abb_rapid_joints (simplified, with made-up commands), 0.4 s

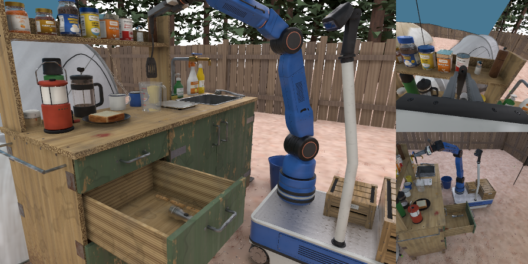R joints -53 12 59 -56 62 -123, 898 420 795, 95 3 -31, 2 -100 -3, 24. Camera -41 1417 600, 54 -80 -27, -83 -56 1
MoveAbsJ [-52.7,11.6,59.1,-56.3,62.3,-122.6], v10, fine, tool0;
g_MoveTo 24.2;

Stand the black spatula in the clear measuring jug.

MoveAbsJ [-53.4,6.5,76.8,-69.7,53.6,-107.7], v200, fine, tool0;
g_MoveTo 0.0;
